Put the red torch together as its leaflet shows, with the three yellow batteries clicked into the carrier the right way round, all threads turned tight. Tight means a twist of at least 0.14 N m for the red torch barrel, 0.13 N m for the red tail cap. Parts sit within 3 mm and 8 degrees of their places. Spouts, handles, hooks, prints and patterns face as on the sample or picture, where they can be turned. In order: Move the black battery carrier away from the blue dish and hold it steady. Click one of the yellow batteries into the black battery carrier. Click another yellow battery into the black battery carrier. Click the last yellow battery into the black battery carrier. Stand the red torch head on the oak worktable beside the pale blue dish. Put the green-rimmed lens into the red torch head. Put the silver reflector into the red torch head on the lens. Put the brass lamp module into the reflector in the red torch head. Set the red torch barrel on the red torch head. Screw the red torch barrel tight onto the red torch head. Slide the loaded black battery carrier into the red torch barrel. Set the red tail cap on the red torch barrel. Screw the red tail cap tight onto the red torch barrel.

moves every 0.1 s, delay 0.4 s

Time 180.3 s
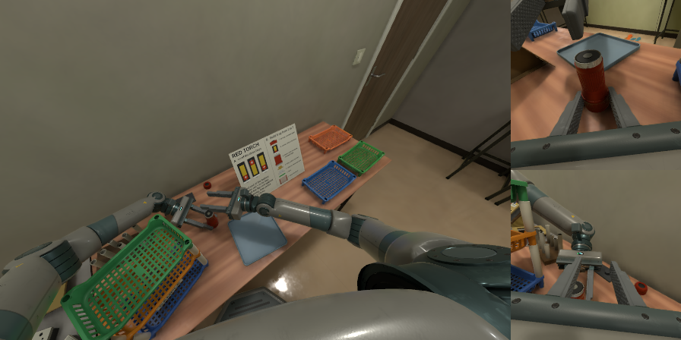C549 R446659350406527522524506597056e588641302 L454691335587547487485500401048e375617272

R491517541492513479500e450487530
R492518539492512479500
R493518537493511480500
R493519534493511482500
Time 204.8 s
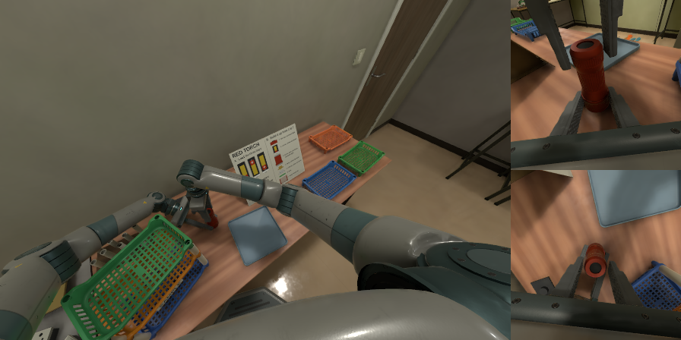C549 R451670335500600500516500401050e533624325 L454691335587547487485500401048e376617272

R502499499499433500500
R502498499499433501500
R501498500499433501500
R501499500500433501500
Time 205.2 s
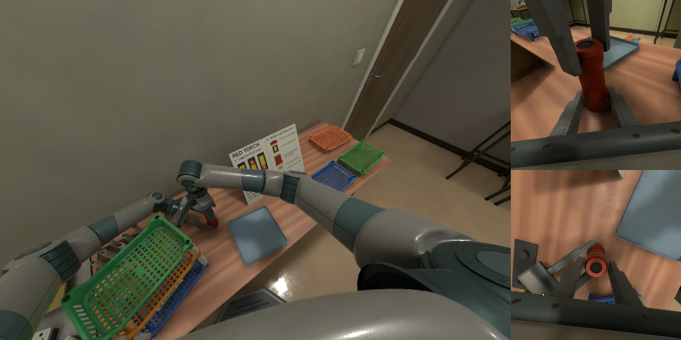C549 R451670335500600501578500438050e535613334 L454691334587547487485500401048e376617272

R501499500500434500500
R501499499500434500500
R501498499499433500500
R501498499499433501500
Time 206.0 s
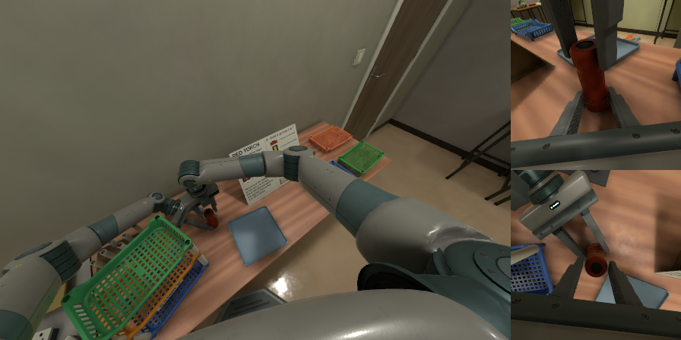C549 R451670335500600500561500580050e536597344 L454691334587547487485500401048e376617272

R501499499500433500500
R501498500500434500500
R501498499499434500500
R501498500500433500500
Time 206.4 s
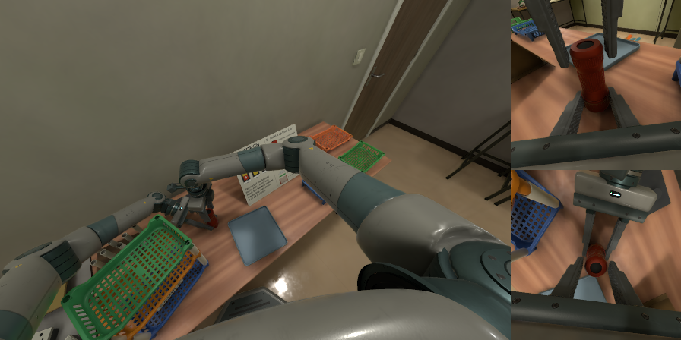C549 R451670335500600500486500599050e535590346 L454691334587547487485500401048e376617272

R501499499499433500500
R501499499500433501500
R502499499500433500500
R502499499500433500500
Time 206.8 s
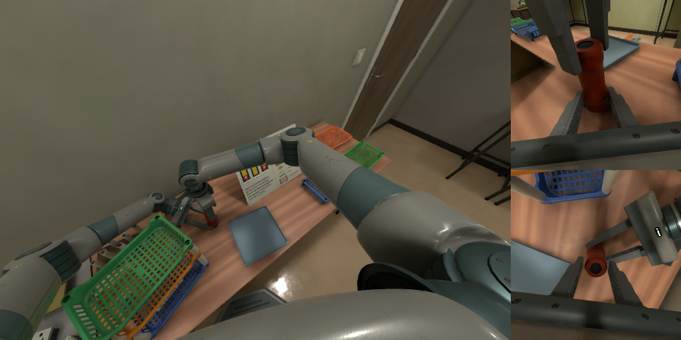C549 R451670335500600500420500559050e533584348 L454691334587547487485500401048e376617272

R502499500500433500500
R501499500499433500500
R501499499500433500500
R500499499500433500500
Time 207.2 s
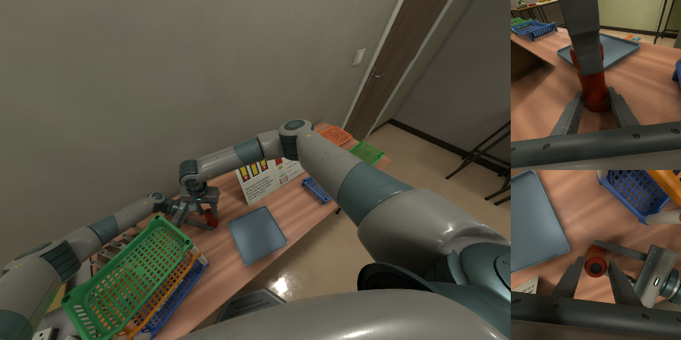C549 R452670335500600500401500484050e532579349 L454691334587547487485500401048e376617272

R501498499500440500500
R501498499500460500500
R502499499500480500500
hold
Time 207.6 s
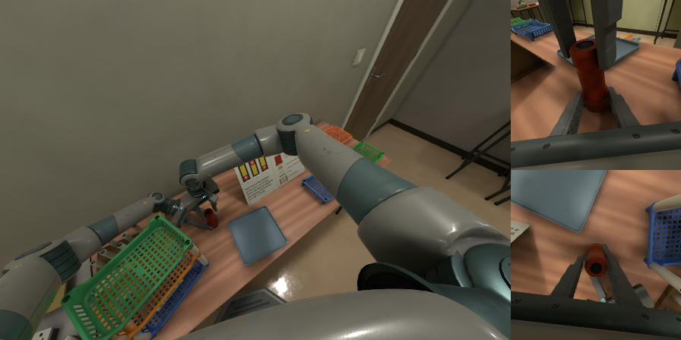C549 R452670335500600500443500418050e531575350 L454691334587547487485500401048e376617272

hold
R501499500
R501499500500500500460
R501499500500500500460
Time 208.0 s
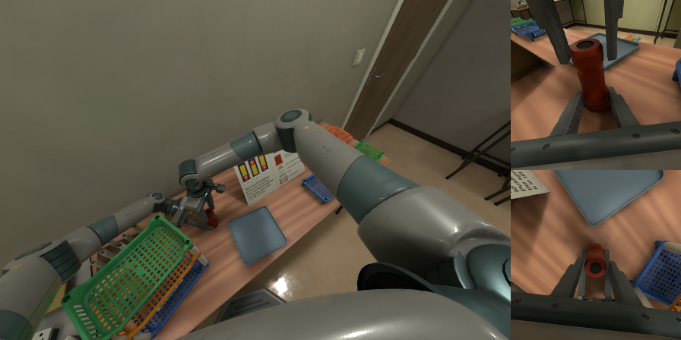C549 R452670335500600500475500403050e530573350 L454691334587547487485500401048e376617272

R501499499500500500460
hold
hold
R501499499500500501460
R501499499500500501490
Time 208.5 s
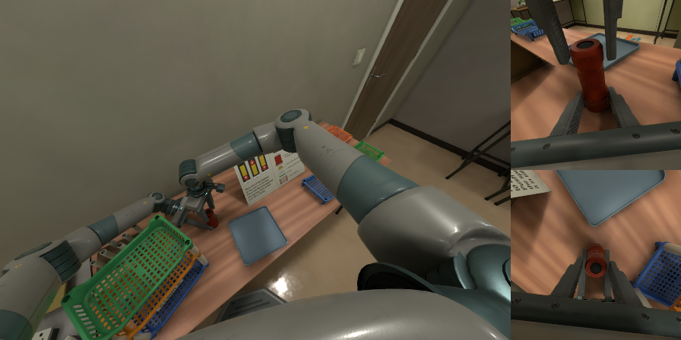C549 R451670335500600500475500403050e530573350 L454691334587547487485500401048e376617272

R501499499500500500490
R501499499500507500490
R501499499500526500500
R501500499500546500500
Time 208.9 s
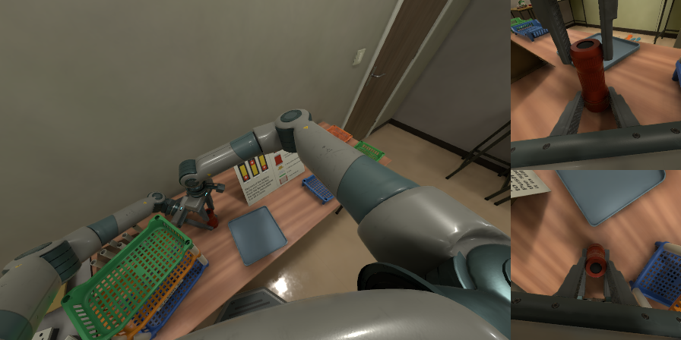C549 R452670335500600500475500403041e530573350 L454691334587547487485500401048e376617272

R501500499500559500500
R501500499500564500500
R501501499500565500500
R501501499500566500500
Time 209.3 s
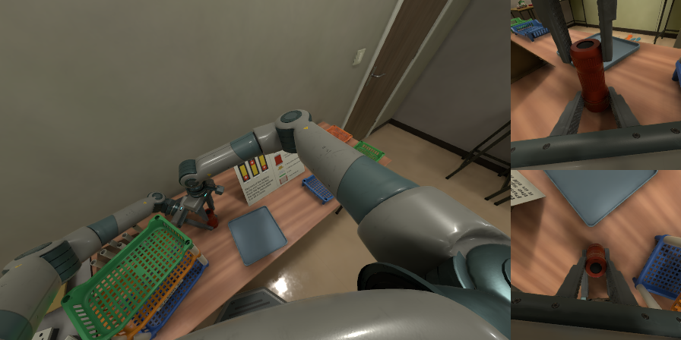C549 R452670335500600500452500413041e530574350 L454691334587547487485500401048e376617272

R501501499500566500500
R501501499500566500500
R501501499500566500500
R502501499500566500500
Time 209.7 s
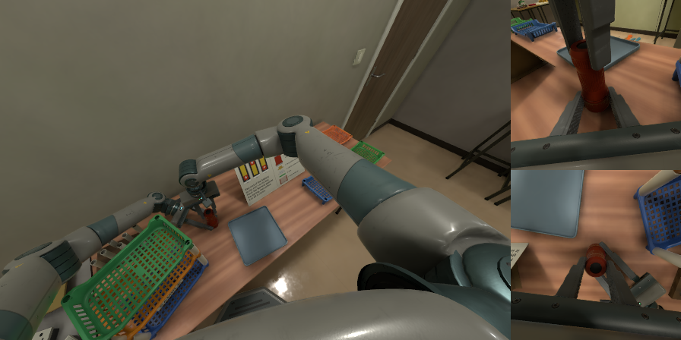C549 R451670335500600500404500470041e532579350 L454691334587547487485500401048e376617272

R502501499500566500500
R502501499500566500500
R501501499500566500500
R501501499500566500500
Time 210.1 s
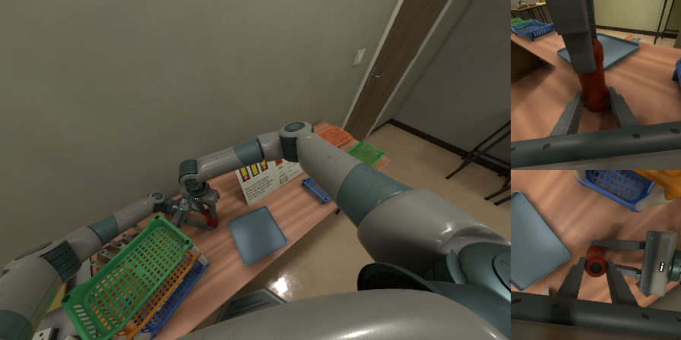C549 R451670335500600500412500547041e533583349 L454691334587547487485500401048e376617272

R501501499500566500500
R501501499500566500500
R501501499500565500500
R501501499500565500500
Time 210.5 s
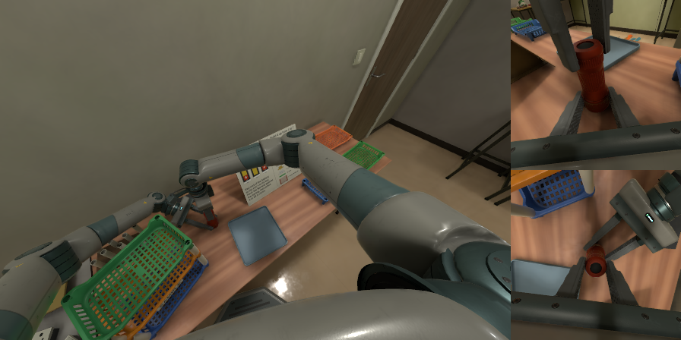C549 R451670335500600500470500595041e535589347 L454691334587547487485500401048e376617272

R501501499500566500500e503524490
R501501499500566500500
R501501499500566500500
R501501499500566500500
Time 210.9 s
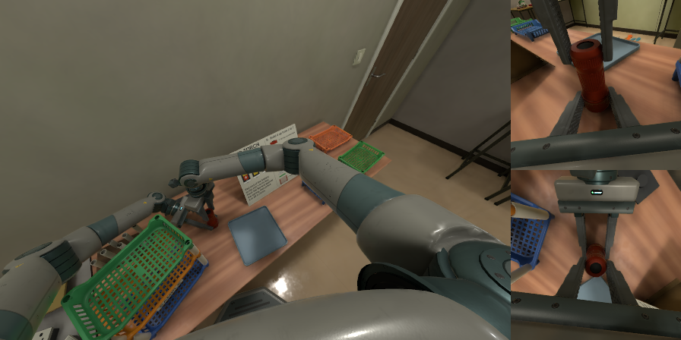C549 R451670335500600500546500589041e535595345 L454691334587547487485500401048e376617272

R501501499499566500500
R501501499500566500500
R501501498500566500500
R501501498500566500500
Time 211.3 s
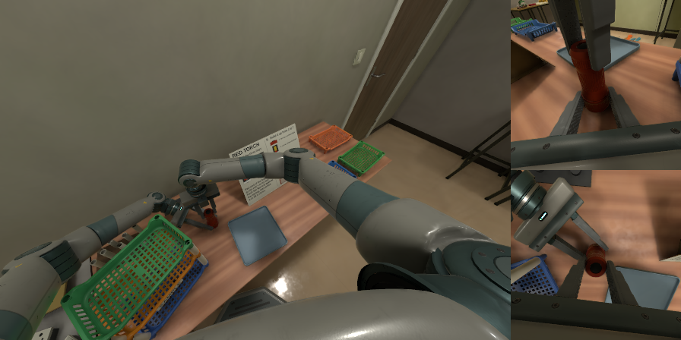C549 R451670335500600500595500531041e536602341 L454691334587547487485500401048e375617272

R501501499500565500500
R501501499500565501500
R501501499500566501500
R501501499500560500500
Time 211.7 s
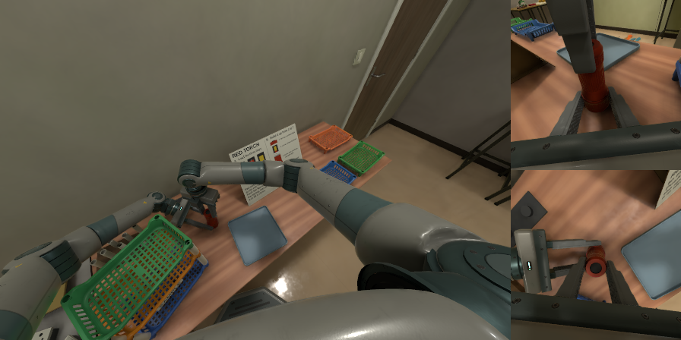C549 R451670335500600500589500454041e536610337 L454691334587547487485500401048e375617272

R501501499500540500500
hold
hold
hold
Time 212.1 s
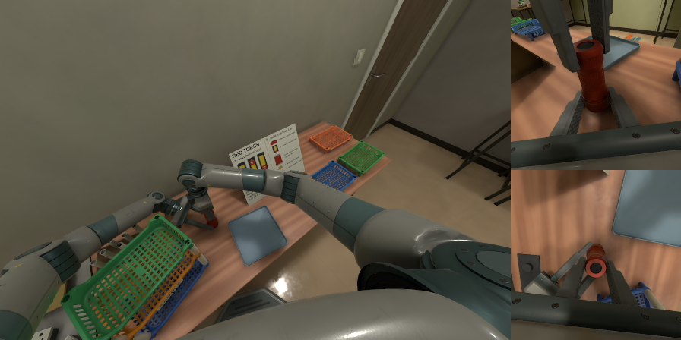C549 R451670335500600500533500406041e535618331 L454691335587547487485500401048e375616272

hold
R501501499500500500510
R501501499500500500509
hold
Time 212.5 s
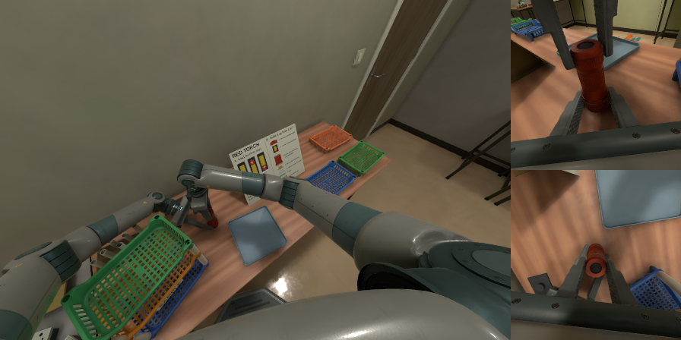C549 R452670335500600500516500401041e534620329 L454691335587547487485500401048e375616272

hold
R501499499500493501500
R501499499500474501500
R501499499500455500500
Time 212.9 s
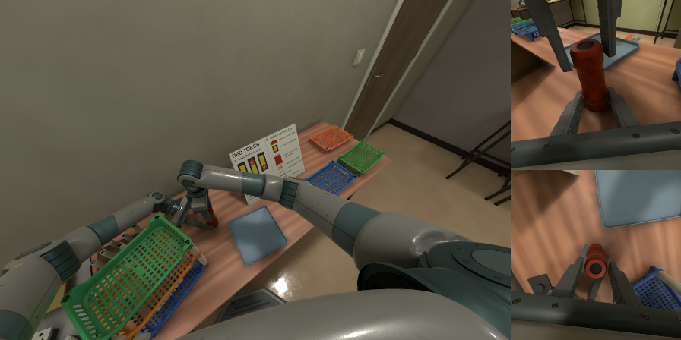C549 R452670335500600500516500401050e534620329 L454691334587547487485500401048e376617272

R501498500500442500500
R501499499500437500500
R501498499499436501500
R501498499499435501500
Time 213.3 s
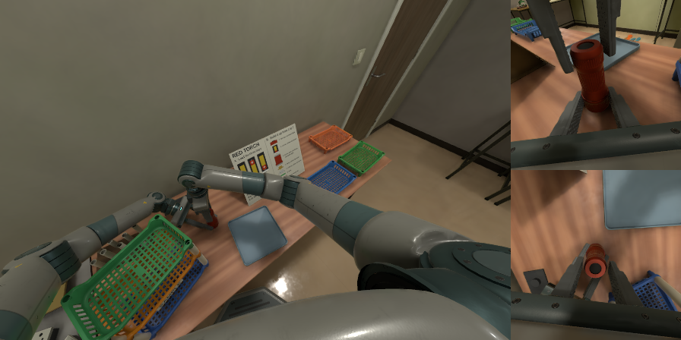C549 R451670335500600500540500408050e535618331 L454691334587547487485500401048e376617272

R501498500500435500500
R502499500500435500500
R501499499500436500500
R501499499499436501500
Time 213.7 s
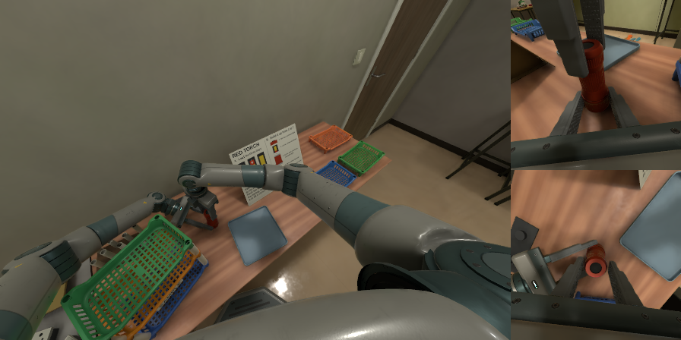C549 R451670335500600500592500460050e536609337 L454691334587547487485500401048e376617272

R501498499499436501500
R501498500500435501500
R501499499500435500500
R501499499500435500500
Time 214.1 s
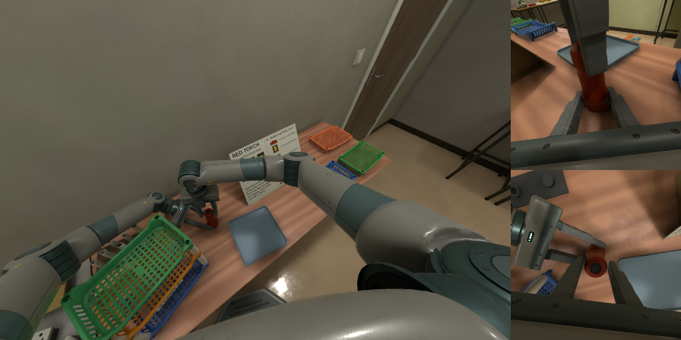C549 R451670335500600500590500544050e536602342 L454691334587547487485500401048e376617272

R501499499500435500500
R501498499499442500500
R501498500500461500500
hold
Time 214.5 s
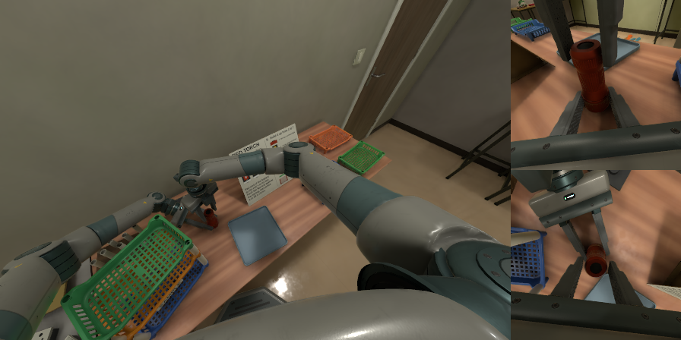C549 R451670335500600500542500591050e535594345 L454691334587547487485500401048e375617272

R502499499500494501500
R502499499
hold
R501499499500500500460
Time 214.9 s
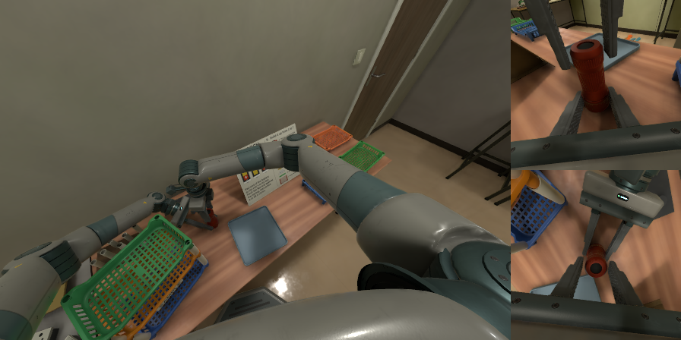C549 R451670335500600500491500600050e534590347 L454691334587547487485500401048e376617272

R501499499500500500460
R501499499500500500490
R501499499500500500490
R501499499500506500490
